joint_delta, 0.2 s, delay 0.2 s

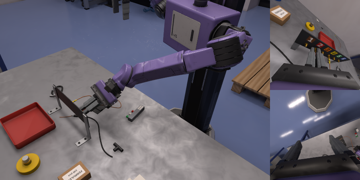R joints 154 42 61 107 97 118 -165, 393 -158 282, 0 0 -100, 0 100 0, 94. L joints 113 32 50 93 -136 -49 -34, 721 168 81, 90 -3 -44, 21 -86 47, 8. Torso joints 666. Base. Camera 826 744 623, -38 -68 -63, -87 49 -1

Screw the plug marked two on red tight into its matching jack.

R501503498502499500498500 L544398444457670417329492 B500500500
